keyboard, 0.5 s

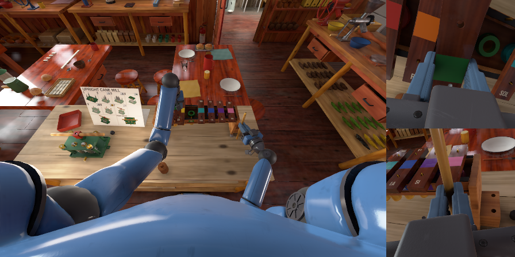R 284 625 422, -27 20 94, 96 3 27, 10. L -99 590 537, 1 98 22, 99 -4 14, 41. Base. Head 0 57. Camera 1674, 0 84 54, 100 0 0

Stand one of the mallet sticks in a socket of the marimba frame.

R> x10 L> x10 B 0 -33 0.1
